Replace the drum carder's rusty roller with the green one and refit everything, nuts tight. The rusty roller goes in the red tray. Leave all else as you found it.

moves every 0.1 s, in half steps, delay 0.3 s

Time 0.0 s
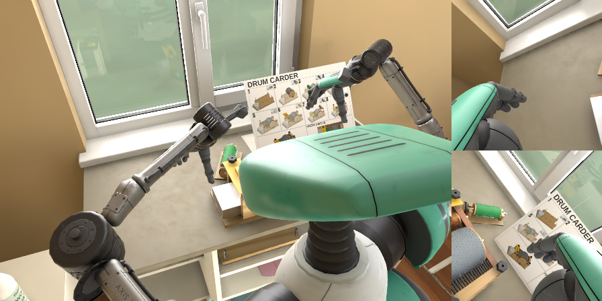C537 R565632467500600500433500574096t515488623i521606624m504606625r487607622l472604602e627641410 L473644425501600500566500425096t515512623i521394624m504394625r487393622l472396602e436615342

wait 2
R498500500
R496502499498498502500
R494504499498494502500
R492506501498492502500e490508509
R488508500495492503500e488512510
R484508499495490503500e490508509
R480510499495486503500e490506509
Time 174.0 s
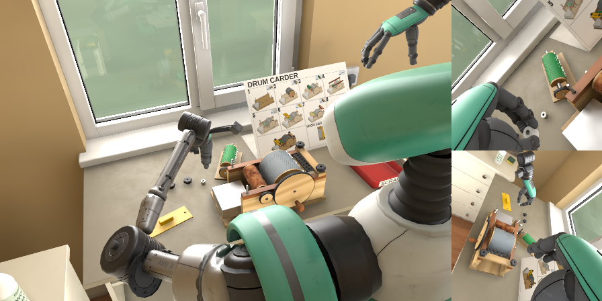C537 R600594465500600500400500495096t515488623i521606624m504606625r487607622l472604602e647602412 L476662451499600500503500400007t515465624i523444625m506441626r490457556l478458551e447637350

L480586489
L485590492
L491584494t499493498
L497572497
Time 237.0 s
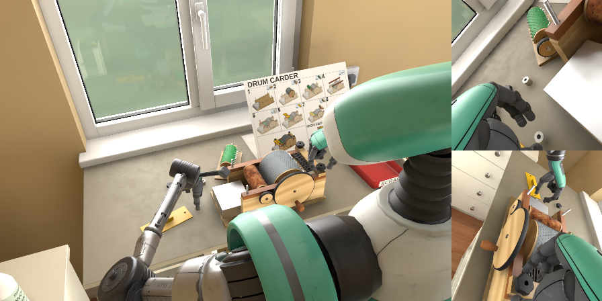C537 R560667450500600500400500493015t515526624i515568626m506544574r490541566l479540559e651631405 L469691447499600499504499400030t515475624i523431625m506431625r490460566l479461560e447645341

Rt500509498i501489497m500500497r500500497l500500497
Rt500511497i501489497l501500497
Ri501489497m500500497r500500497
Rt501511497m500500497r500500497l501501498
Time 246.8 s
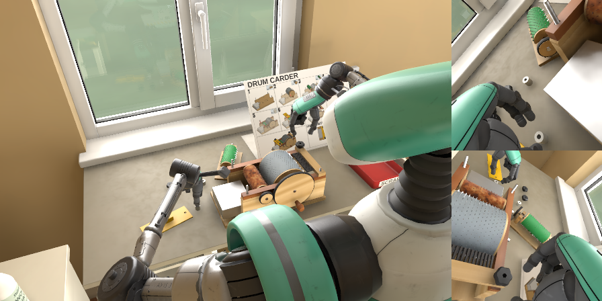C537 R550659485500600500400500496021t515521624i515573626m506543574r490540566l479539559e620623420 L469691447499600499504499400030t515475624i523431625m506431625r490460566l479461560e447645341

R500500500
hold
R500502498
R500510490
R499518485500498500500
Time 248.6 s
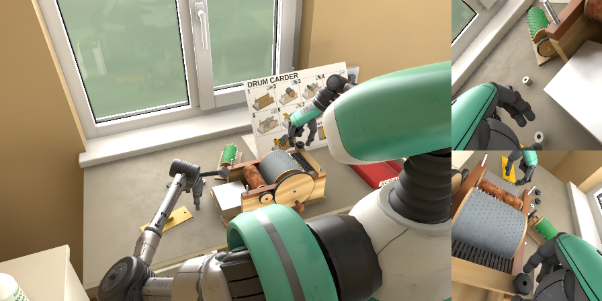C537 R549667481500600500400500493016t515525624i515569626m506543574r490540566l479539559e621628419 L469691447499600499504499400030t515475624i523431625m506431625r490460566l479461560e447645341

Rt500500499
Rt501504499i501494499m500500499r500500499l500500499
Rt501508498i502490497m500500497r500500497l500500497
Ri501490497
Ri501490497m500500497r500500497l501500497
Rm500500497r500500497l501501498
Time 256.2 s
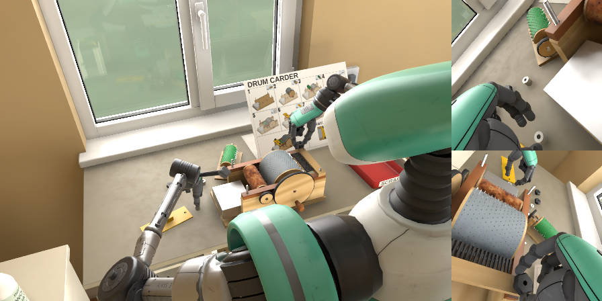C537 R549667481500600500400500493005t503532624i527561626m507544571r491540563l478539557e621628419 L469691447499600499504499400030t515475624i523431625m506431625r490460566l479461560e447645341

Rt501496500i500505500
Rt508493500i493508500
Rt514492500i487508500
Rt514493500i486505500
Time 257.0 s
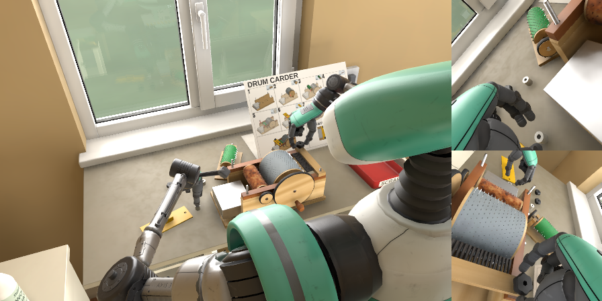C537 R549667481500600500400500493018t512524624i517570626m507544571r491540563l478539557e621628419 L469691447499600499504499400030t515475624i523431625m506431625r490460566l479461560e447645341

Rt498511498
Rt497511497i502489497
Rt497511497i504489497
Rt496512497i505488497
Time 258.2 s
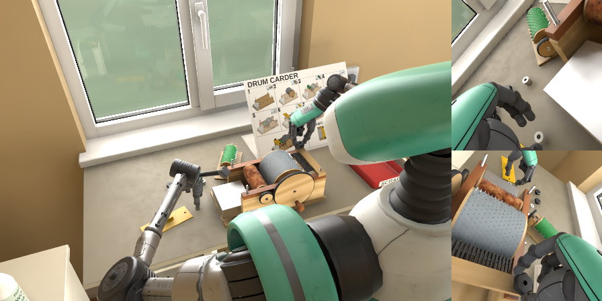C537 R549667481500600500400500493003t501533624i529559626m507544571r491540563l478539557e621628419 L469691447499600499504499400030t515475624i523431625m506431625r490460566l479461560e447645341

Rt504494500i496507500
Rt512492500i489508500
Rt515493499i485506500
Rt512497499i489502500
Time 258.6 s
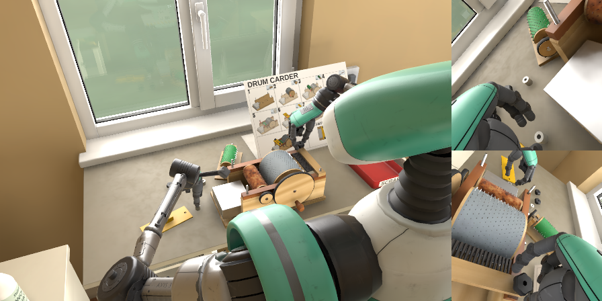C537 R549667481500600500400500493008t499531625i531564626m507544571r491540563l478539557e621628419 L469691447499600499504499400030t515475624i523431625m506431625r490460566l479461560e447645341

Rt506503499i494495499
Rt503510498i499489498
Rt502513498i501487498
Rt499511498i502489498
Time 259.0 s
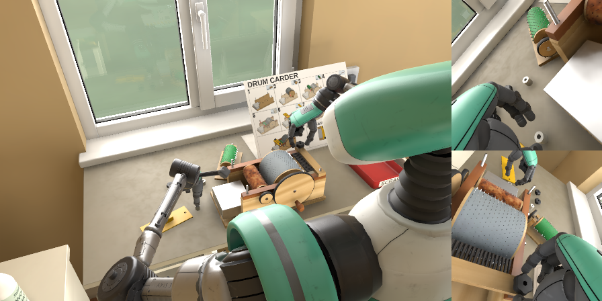C537 R549667481500600500400500493015t514525624i516568626m507544571r491540563l478539557e621628419 L469691447499600499504499400030t515475624i523431625m506431625r490460566l479461560e447645341

Rt498510498
Rt497511498i503489497
Rt496511498i504488497
Rt496513498i505488497
Rt496514498i505487497
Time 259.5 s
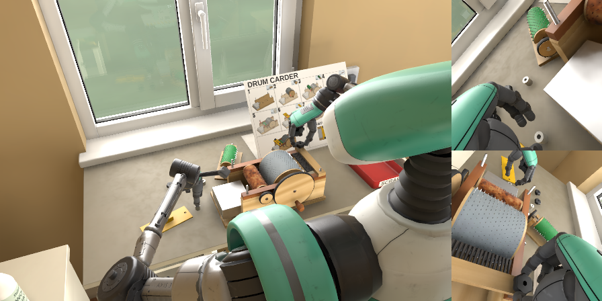C537 R549667481500600500400500493011t513528624i517565626m507544571r491540563l478539557e621628419 L469691447499600499504499400030t515475624i523431625m506431625r490460566l479461560e447645341

Rt497514498i503487497
Rt499515498i501487497
hold
Rt497502500i504499500
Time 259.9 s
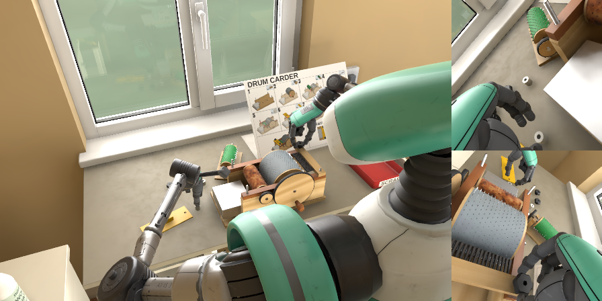C537 R549667481500600500400500493008t505530624i524563626m507544571r491540563l478539557e621628419 L469691447499600499504499400030t515475624i523431625m506431625r490460566l479461560e447645341

Rt495499500i505502500
Rt496498500i504503500
Rt501496500i499506500
Rt509493500i492507500
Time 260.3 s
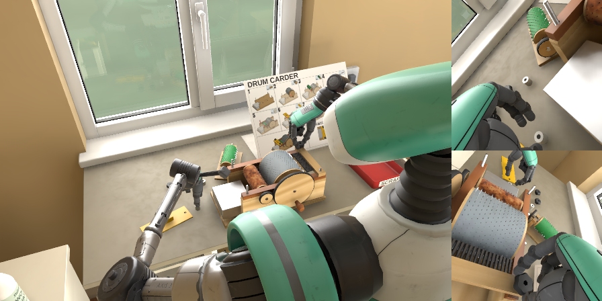C537 R549667481500600500400500493004t500533624i529560626m507544571r491540563l478539557e621628419 L469691447499600499504499400030t515475624i523431625m506431625r490460566l479461560e447645341

Rt515492500i487507500
Rt514494499i487505499
Rt509501499i492499499
Rt504508498i497492498
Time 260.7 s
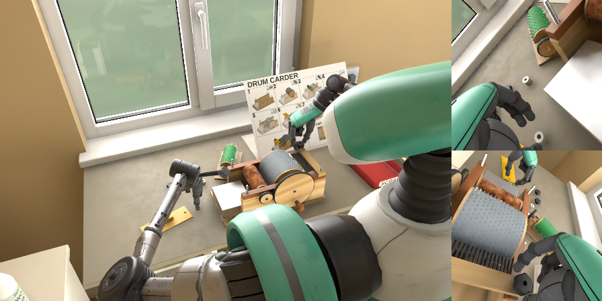C537 R549667481500600500400500493012t503528625i526567626m507544571r491540563l478539557e621628419 L469691447499600499504499400030t515475624i523431625m506431625r490460566l479461560e447645341

Rt502512498i500487498
Rt498511498i501488498
Ri502489498
Rt497510498i503489498
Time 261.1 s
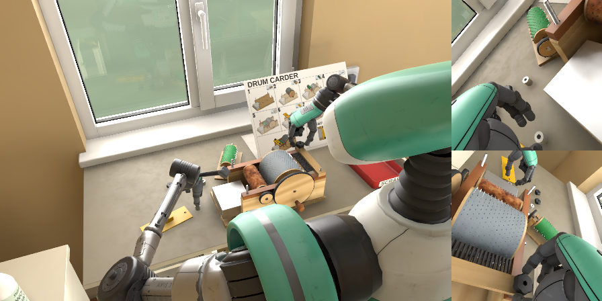C537 R549667481500600500400500493012t515528624i516566625m507544571r491540563l478539557e621628419 L469691447499600499504499400030t515475624i523431625m506431625r490460566l479461560e447645341

Rt497511497i504489497
Rt497512498i505488497
Rt496513498i504488497
Rt497514498i504487497
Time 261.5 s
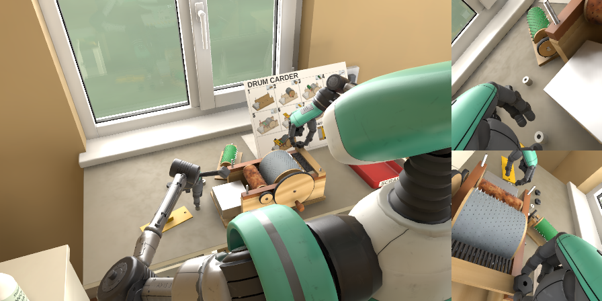C537 R549667481500600500400500493011t512528624i517565626m507544571r491540563l478539557e621628419 L469691447499600499504499400030t515475624i523431625m506431625r490460566l479461560e447645341

Rt498515498i502487497
Ri501487497
Rt497503500i503498500
Rt496500500i504501500
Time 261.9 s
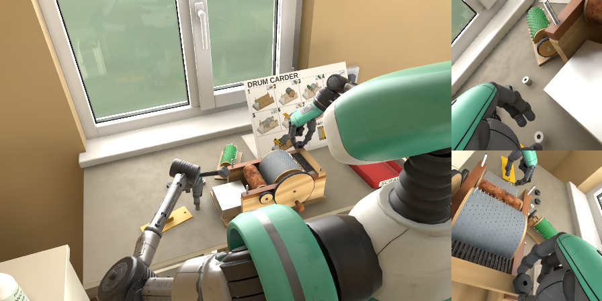C537 R549667481500600500400500493007t504531624i525562626m507544571r491540563l478539557e621628419 L469691447499600499504499400030t515475624i523431625m506431625r490460566l479461560e447645341

Rt496499500i504503500
Rt500497500i501505500
Rt506493500i494507500
Rt513492500i488508500
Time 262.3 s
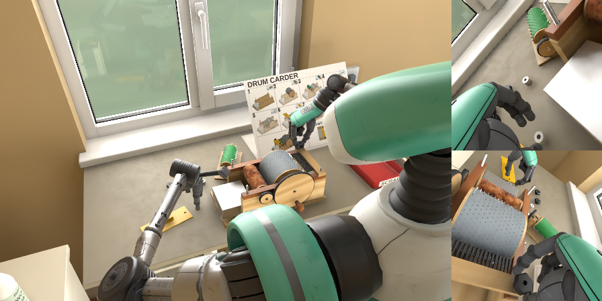C537 R549667481500600500400500493004t498533624i531561626m507544571r491540563l478539557e621628419 L469691447499600499504499400030t515475624i523431625m506431625r490460566l479461560e447645341

Rt515493500i486506500
Rt511498500i490501500
Rt505505499i495494499
Rt502511498i499488498
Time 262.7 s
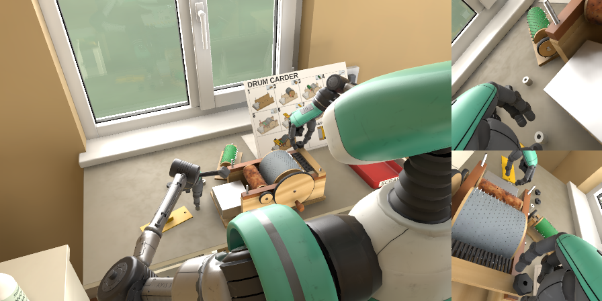C537 R549667481500600500400500493016t510525624i520570626m507544571r491540563l478539557e621628419 L469691447499600499504499400030t515475624i523431625m506431625r490460566l479461560e447645341

Rt501513498i501488498
Rt498510498i502489498
Rt497510497i503489497
Rt497511497i504488497
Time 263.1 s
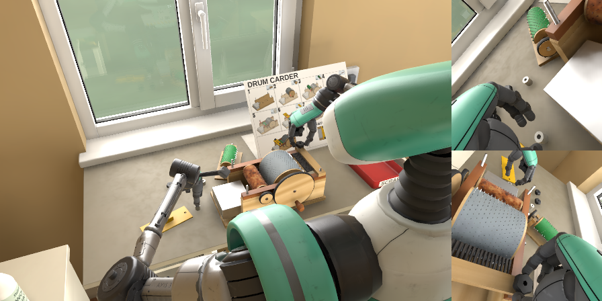C537 R549667481500600500400500493012t515528624i515566626m507544571r491540563l478539557e621628419 L469691447499600499504499400030t515475624i523431625m506431625r490460566l479461560e447645341

Rt496512498i504488497
Rt496513498i504488497
Rt497514498i504487497
Rt498514498i503487497
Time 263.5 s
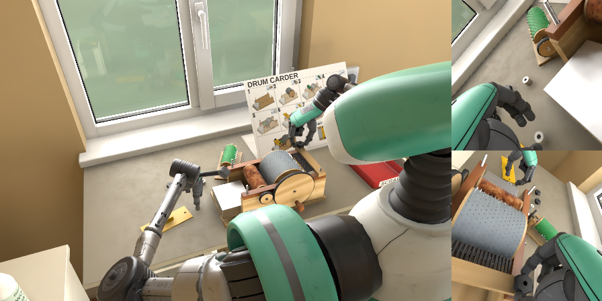C537 R549667481500600500400500493011t510529624i519565626m507544571r491540563l478539557e621628419 L469691447499600499504499400030t515475624i523431625m506431625r490460566l479461560e447645341

Rt500514498i502487497
hold
Rt496501500i503499500
Rt495499500i504503500
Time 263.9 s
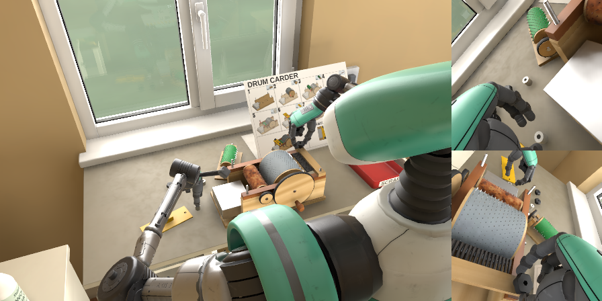C537 R549667481500600500400500493005t503532624i526561626m507544571r491540563l478539557e621628419 L469691447499600499504499400030t515475624i523431625m506431625r490460566l479461560e447645341

Rt497497500i503504500
Rt503495500i498506500
Rt510492500i490508500
Rt515492500i486507500
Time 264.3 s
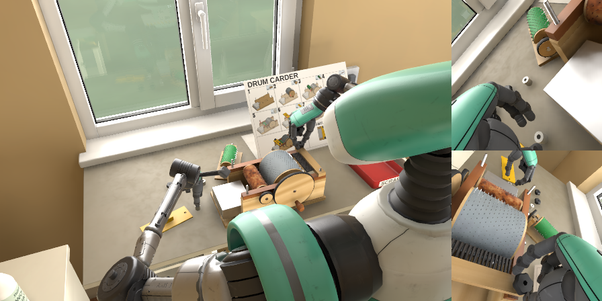C537 R549667481500600500400500493004t498533624i531561626m507544571r491540563l478539557e621628419 L469691447499600499504499400030t515475624i523431625m506431625r490460566l479461560e447645341

Rt513496500i488503500
Rt508502499i494497499
Rt503509498i498491498
Rt501513498i500487498
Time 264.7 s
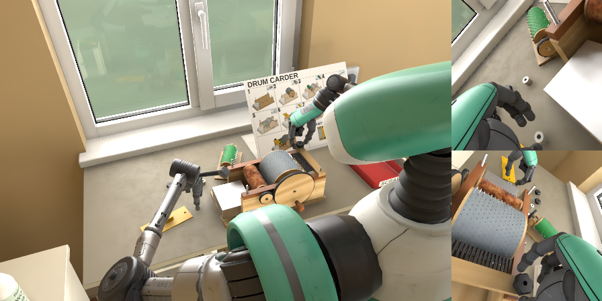C537 R549667481500600500400500493017t510525624i520570626m507544571r491540563l478539557e621628419 L469691447499600499504499400030t515475624i523431625m506431625r490460566l479461560e447645341

Rt498511498i501488498
Ri502489498
Rt497511497i503489497
Rt496512497i504489497
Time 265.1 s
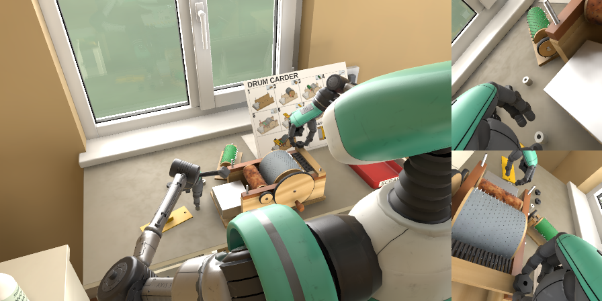C537 R549667481500600500400500492012t515528624i515566625m507544571r491540563l478539557e621628419 L469691447499600499504499400030t515475624i523431625m506431625r490460566l479461560e447645341

Rt496513498i505488497
Rt496514498i505488497
Rt497514498i504487497
Rt498514498i501487497
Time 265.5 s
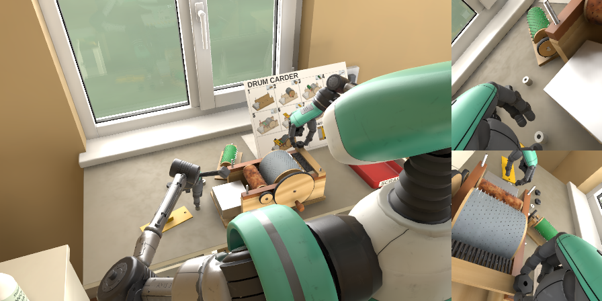C537 R549667481500600500400500493011t511528624i519565626m507544571r491540563l478539557e621628418 L469691447499600499504499400030t515475624i523431625m506431625r490460566l479461560e447645341

Rt500514498i499487497
Rt496503500i502498500
Rt496500500i505501500
Rt496498500i504503500
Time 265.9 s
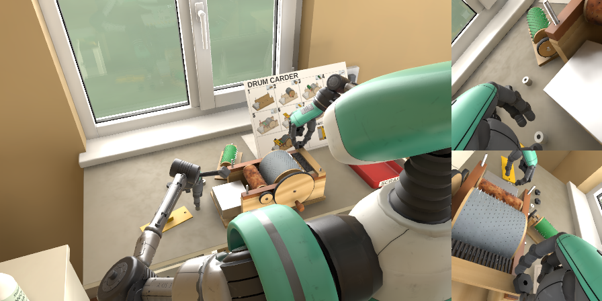C537 R549667481500600500400500493004t502533624i527561626m507544571r491540563l478539557e621628419 L469691447499600499504499400030t515475624i523431625m506431625r490460566l479461560e447645341

Rt500496500i500505500
Rt507493500i493507500
Rt514492500i487508500
Rt515494500i486505500
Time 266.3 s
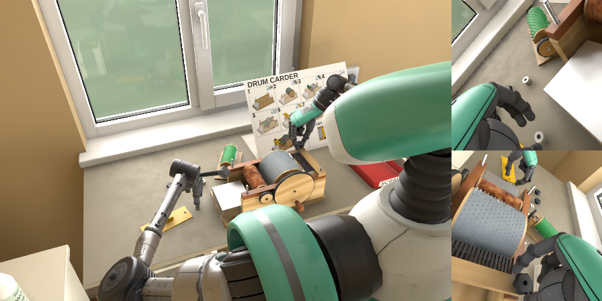C537 R549667481500600500400500493005t497532624i532562626m507544571r491540563l478539557e621628419 L469691447499600499504499400030t515475624i523431625m506431625r490460566l479461560e447645341

Rt510499499i491500499
Rt505506499i497493499
Rt502512498i500488498
Rt499512498i501488498
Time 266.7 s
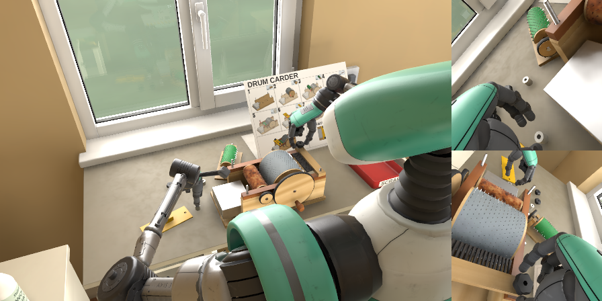C537 R549667481500600500400500493017t513524624i517570626m507544571r491540563l478539557e621628419 L469691447499600499504499400030t515475624i523431625m506431625r490460566l479461560e447645341

Rt498511498i502489498
Rt498511497i503489497
Rt497511497i504489497
Rt496512497i504488497
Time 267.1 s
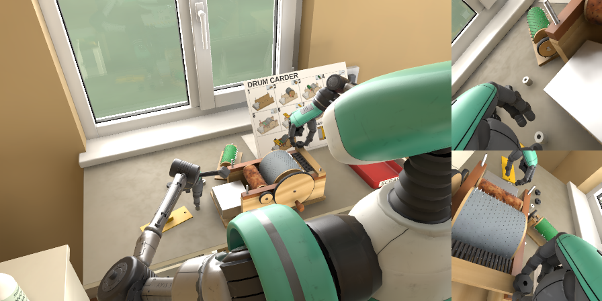C537 R549667481500600500400500492012t514528624i515566626m507544571r491540563l478539557e621628419 L469691447499600499504499400030t515475624i523431625m506431625r490460566l479461560e447645341

Rt496513498i504488497
Rt496514498i503487497
Rt498515498i503487497
Rt499515498i501487497
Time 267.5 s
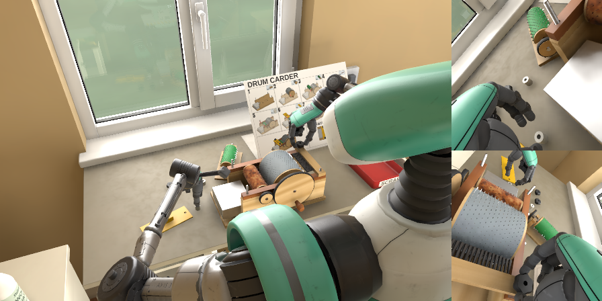C537 R549667481500600500400500493010t510529624i521564626m507544571r491540563l478539557e621628418 L469691447499600499504499400030t515475624i523431625m506431625r490460566l479461560e447645341

Rt496504500i503497500
Rt496501500i503500500
Rt495499500i504502500
Rt498498500i502504500
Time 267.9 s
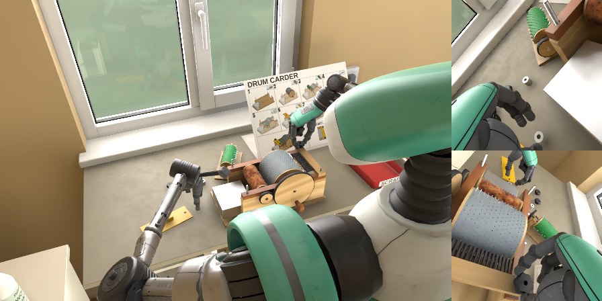C537 R549667481500600500400500493003t502533624i528559626m507544571r491540563l478539557e621628418 L469691447499600499504499400030t515475624i523431625m506431625r490460566l479461560e447645341

Rt504494500i496507500
Rt512492500i489508500
Rt515493499i485507500
Rt512497499i489502500
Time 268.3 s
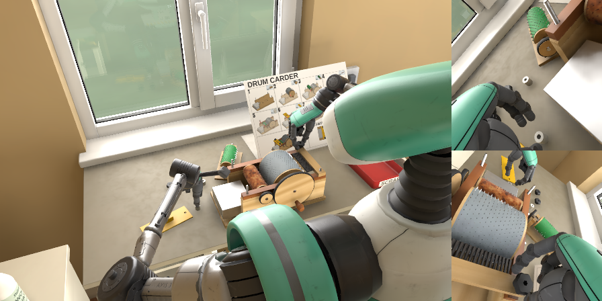C537 R549667481500600500400500493006t497531625i531563626m507544571r491540563l478539557e621628419 L469691447499600499504499400030t515475624i523431625m506431625r490460566l479461560e447645341

Rt507503499i495495499
Rt503510498i499489498
Rt502513498i501487498
Rt498511498
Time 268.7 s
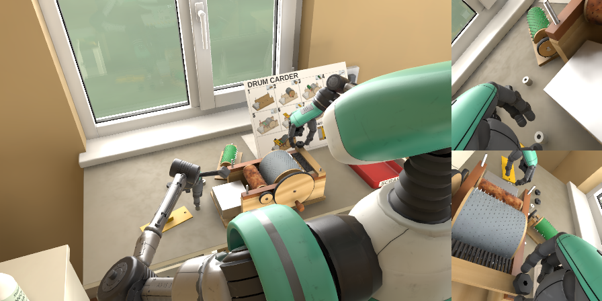C537 R549667481500600500400500493015t514525624i516568626m507544571r491540563l478539557e621628419 L469691447499600499504499400030t515475624i523431625m506431625r490460566l479461560e447645341

Ri503489497
Rt497511498
Rt496512498i504489497
Rt496513498i504488497
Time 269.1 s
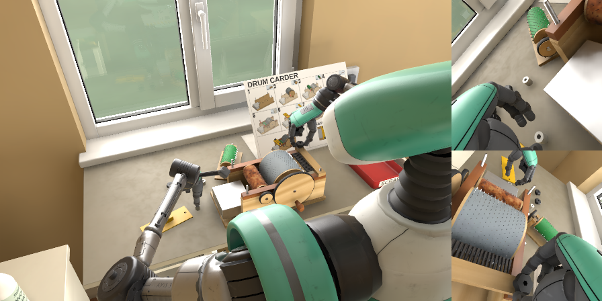C537 R549667481500600500400500492011t514528624i516566626m507544571r491540563l478539557e621628419 L469691447499600499504499400030t515475624i523431625m506431625r490460566l479461560e447645341

Rt496514497i505487497
Rt498514498i504487497
Rt499514498i502487497
Rt501514498i499488497
